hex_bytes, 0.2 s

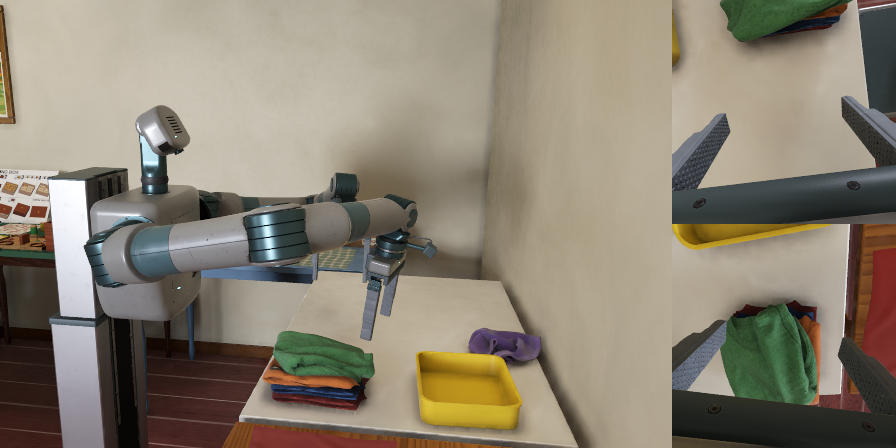R 100 495 1191, -13 99 9, -38 3 -93, 127. L 19 490 1492, -4 94 -34, -99 0 12, 127. Base. Camera 1472, 0 22 98, 100 -2 0

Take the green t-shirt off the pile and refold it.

79772C9157D28A56E2435804800801800800800022800800800
